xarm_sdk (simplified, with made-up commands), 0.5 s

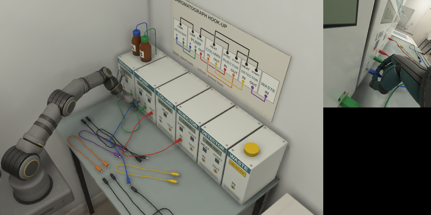R 637 148 50, 42 0 -91, 1 -100 0, 2, tips 15 28 90, 15 49 92, 5 38 52. Base. Camera 21 -898 1163, 44 59 -68, 79 -61 -1
arm.set_servo_cartesian([637.3, 147.5, 49.9, 179.8, -24.8, 0.5])
arm.set_gripper_position(24)
arm.move_thumb(15.0, 28.2, 90.0)
arm.move_index(15.4, 48.7, 91.6)
arm.move_middle(5.5, 37.6, 52.0)
base.move(0.0, 0.0, 0.0)

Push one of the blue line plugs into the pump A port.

arm.set_servo_cartesian([639.5, 147.2, 49.7, 179.8, -24.9, 0.5])
arm.set_gripper_position(0)
arm.move_thumb(16.7, 35.3, 86.9)
arm.move_index(16.4, 40.7, 87.6)
arm.move_middle(5.5, 37.6, 53.0)
base.move(0.0, 0.1, 0.0)
